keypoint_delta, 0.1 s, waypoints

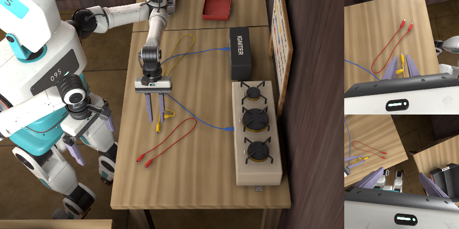R -336 1112 721, 0 100 0, -57 0 -82, 128. L -191 1367 984, -3 91 -42, -100 0 7, 32. Base. Camera 1430, -8 80 59, 100 10 0

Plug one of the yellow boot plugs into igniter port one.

R500500500 L500524500 B500500500
